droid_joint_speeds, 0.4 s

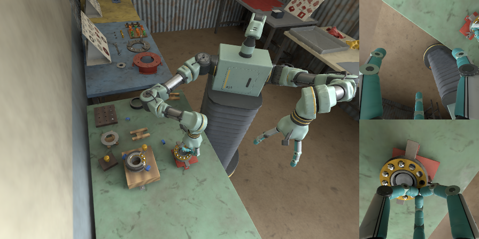R joints 73 43 -70 112 -144 128 96, 461 -209 59, 0 0 -100, -25 97 0, 6, tips 0 -11 132, 9 5 132, -10 6 133. L joints 122 18 -100 68 -106 126 -84, 543 108 332, 0 0 -100, 0 -100 0, 142, tips 0 82 147, 71 -41 147, -71 -41 147. Torso joints 342. Base. Camera 1014 -247 928, -66 -4 -75, -15 99 7

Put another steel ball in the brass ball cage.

[0.03, 0.01, -0.04, -0.01, 0.04, -0.05, 0.03, 1.00, 0.000, 0.000, 0.000, 0.000, 0.000, 0.000, 0.000, 0.000, 0.000, 0.00, 0.00, 0.00, 0.00, 0.00, 0.00, 0.00, 0.00, 0.000, 0.000, 0.000, 0.000, 0.000, 0.000, 0.000, 0.000, 0.000, 0.000, 0.000, 0.000, 0.000]
